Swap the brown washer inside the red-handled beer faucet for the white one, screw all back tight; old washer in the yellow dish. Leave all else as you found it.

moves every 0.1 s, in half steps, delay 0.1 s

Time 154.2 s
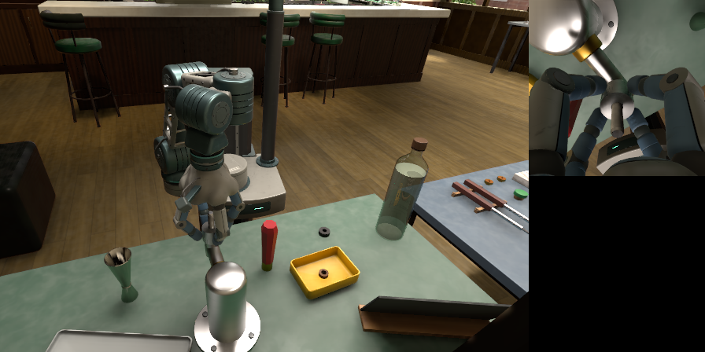C533 R477612370500600500451500587043t500469657i531500657m500531658r469500658e458555429

R501500498500494500500m500502500
R500498500500458500500
R500498500500414500500
R500498500500390500500
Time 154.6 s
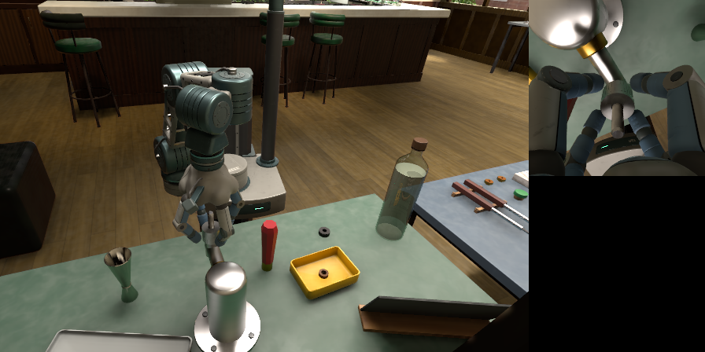C533 R477612369500600500435500576049t500466657i534500657m500534658r466500658e457555429

R500500500500386500500
R500500500499388497500
R500498500499388497500
R497496501500388500500
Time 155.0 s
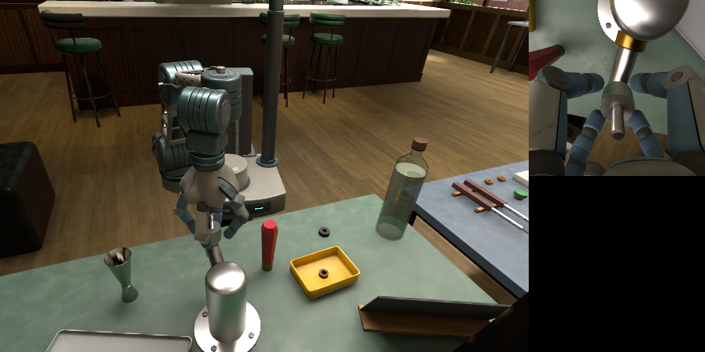C533 R477612370500600500400500504049t500466657i534500657m500534658r466500658e454556433

R498498499500386500500
R501498498501386498500
R500496500501388498500
R500498500500388500500
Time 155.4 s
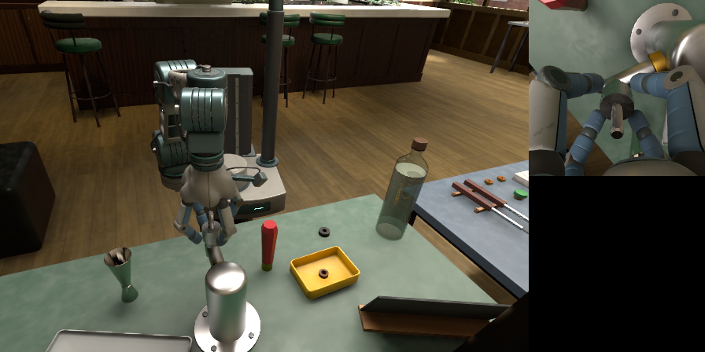C533 R477612370500600500430500429049t500466657i534500657m500534658r466500658e451556435

R501498498500386500500e491522500
R501498498501386498500
R496498500500388500500
R501498498500388500500e501506498
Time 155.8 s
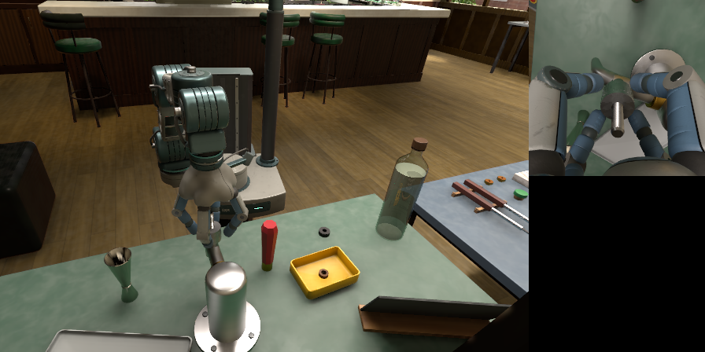C533 R477612370500600500505500400049t500466657i534500657m500534658r466500658e449558435

R501500498500386500500e503512499
R500500500501386498500e507512499
R502500501500386500500
R502500501500386500500e500502500
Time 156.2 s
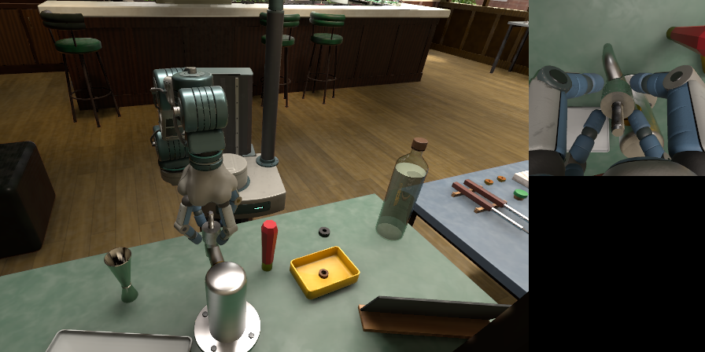C533 R477611370500600500576500435049t500466657i534500657m500534658r466500658e449560434

R500500500500386500500
R500500500500386500500
R500500500500386500500e498496499
R500500500500386500500
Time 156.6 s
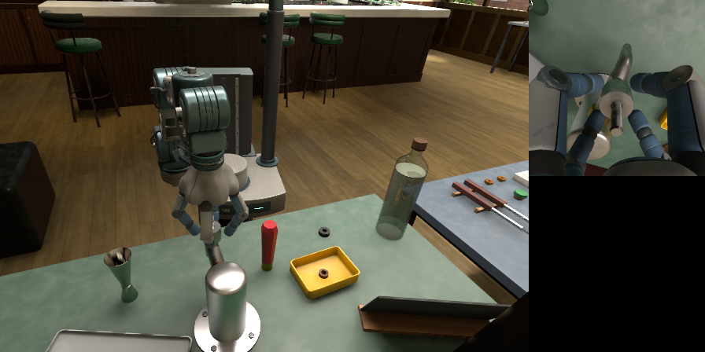C533 R477612369500600500599500513049t500466657i534500657m500534658r466500658e449560434

R499500502500386500500
R500500500500386500500
R500500500500386500500
R500498500500386500500
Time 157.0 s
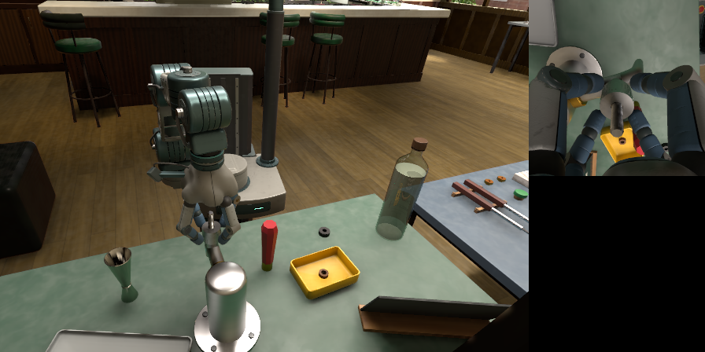C533 R477612370499600500558500582049t500466657i534500657m500534658r466500658e448558434

R500498500500386500500t500505500i496500500m500495500r505500500
R500502500500386500500m500494500
R500502500500392500500t500505500r505500500
R500500500500432500500t500505500i496500501m500494500r506500500
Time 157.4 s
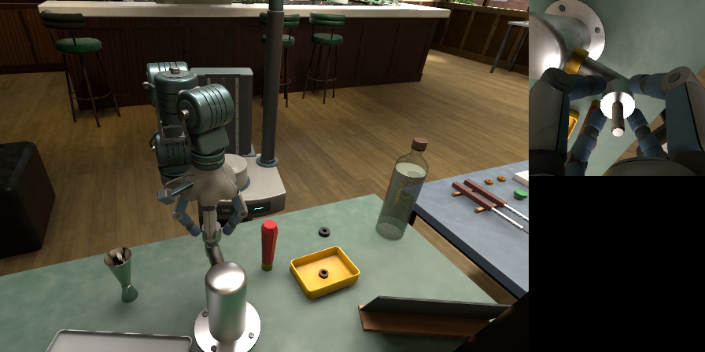C533 R477611370499600500479500598041t500471658i531500657m500530658r470500658e446556432

R500500500501484498500t500505500i496500501m500494500r505500500
R500500500501542498500t500505500i496500500m500494500r505500500
R500500500500586500500t500500499i494500500m500500499r501500500
R500502500500608500500t500502499i498500499m500496498r503500499
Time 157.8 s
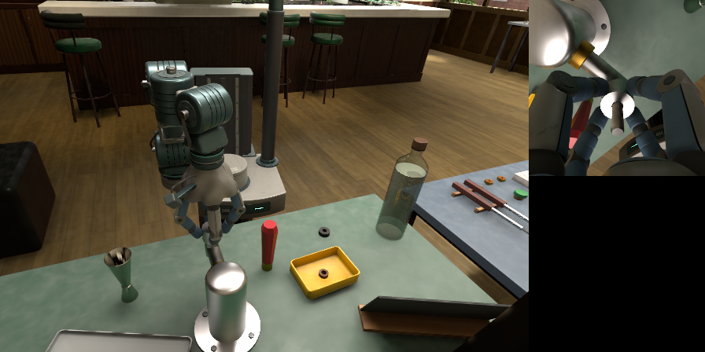C533 R477611370500600500479500598034t500474658i528500658m500527659r473500658e446555431

R500502500500612500500t500507497i491500496m500489495r510500496
R500500500500612500500t500513495i484500492m500481492r518500492
R500500500500612500500t500516493i478500490m500476489r523500489e510508507
R500500500500612500500e513514506
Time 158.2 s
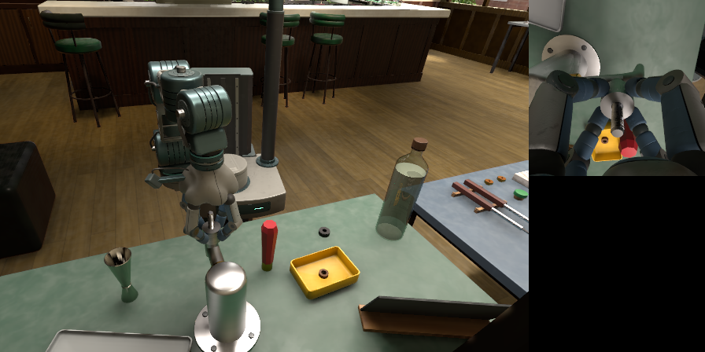C533 R477612369500600500556500583032t500475657i526500657m500526658r475500658e447556434

R500498500500610500500
R502500501500610500500
R502500501500610500500
R502500501500610500500
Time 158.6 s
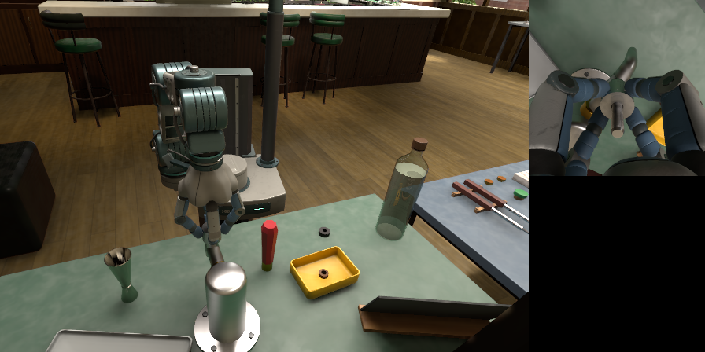C533 R477612370500600500599500516032t500475657i526500657m500526658r475500658e449557435

R502500501502612501500e500508500
R502500501500612500500e496512500
R502500501500610500500
R502500501502610501500
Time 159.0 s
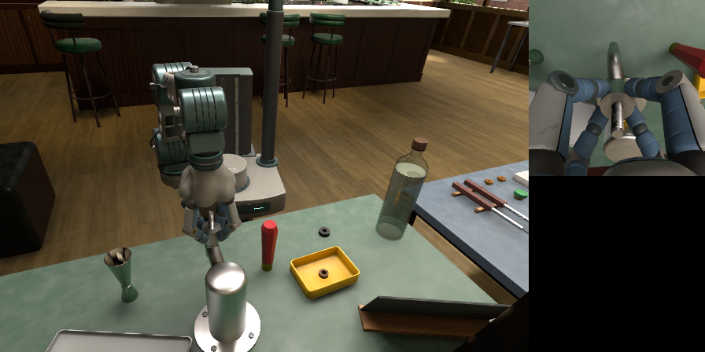C533 R477612370500600500580500440032t500475657i526500657m500526658r475500658e449557435

R503500499502610501500
R503500499500612500500
R502500501500612500500
R503500499500612500500
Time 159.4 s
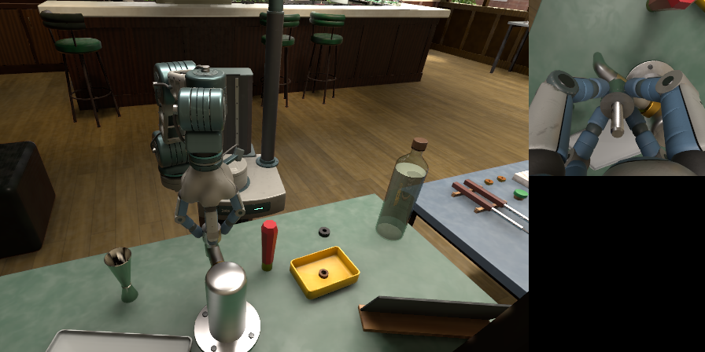C533 R477612370501600500511500401032t500475657i526500657m500526658r475500658e451556434

R503500499500610500500
R501500498499610502500
R501500498500610500500e510496491
R501500498500612500500
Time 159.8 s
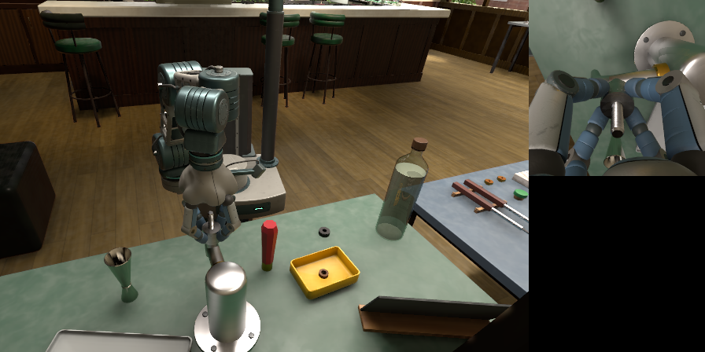C533 R477612370500600500437500423032t500475657i526500657m500526658r475500658e454556433

R501500498500612500500
R501500498500612500500
R501500498500610500500
R501500498500610500500e511498490
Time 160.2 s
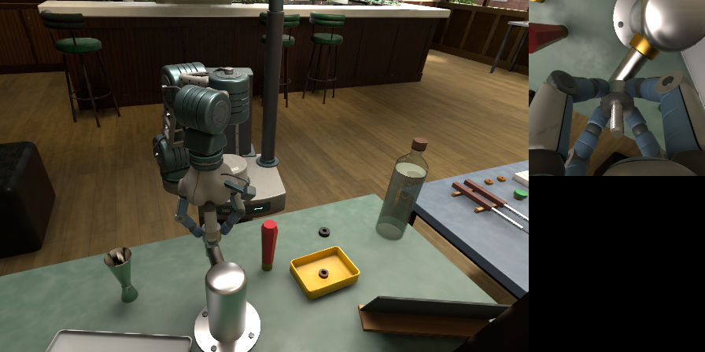C533 R477612370501600500400501493032t500475657i526500657m500526658r475500658e456556430

R501500498500612500500t500512495i483500492m499482492r518500491e503496497
R500500500500612500500t500504498i494500497m500493497r507500497e499496502
R500500500500606500500t500499500i501500500m500501500r499500500e499496502
R500500500500570500500t500497500i503500500m500503500r497500500
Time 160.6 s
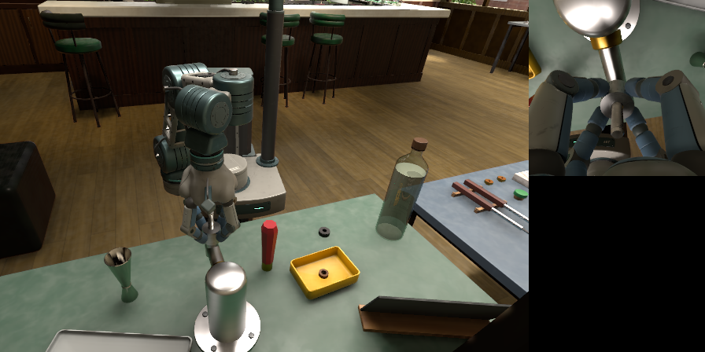C533 R477612370500600500426500567033t500474657i526500657m500526658r474500658e458556429

R500500500500530500500t500495500i505500500m500505500r495500500
Rt500492500i507500500m500508500r492500500
Rt500494500m500506500
Ri503500500m500503500r496500500
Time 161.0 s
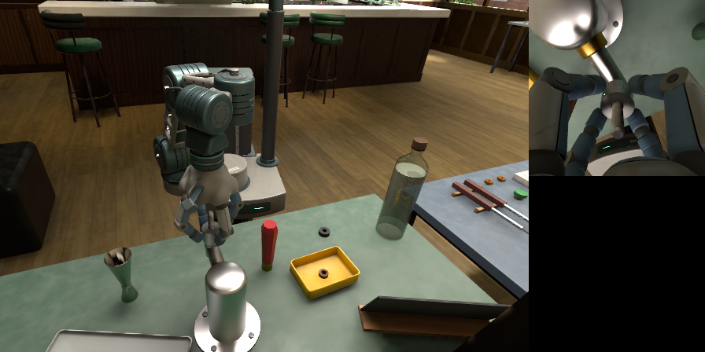C533 R477612370500600500443500582046t500468657i532500658m500532658r468500658e458556428

R500500500500478500500
R500500500500436500500
R500498500500402500500
R500498500500390500500
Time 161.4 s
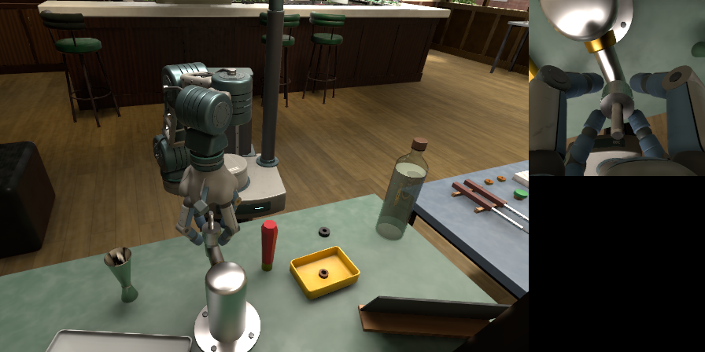C533 R477612370500600500421500561049t500466657i534500658m500534658r466500658e457556429

R500498500500388500500
R500500500500388500500
R500498500500390500500
R500498500501390498500
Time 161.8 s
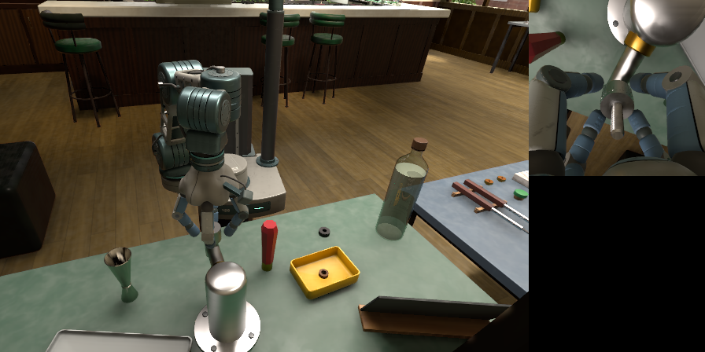C533 R477612370499600500401499484049t500466657i534500658m500534658r466500658e454555433

R498498499501388498500
R498498499501388498500
R501498498499390497500
R503498499499390497500
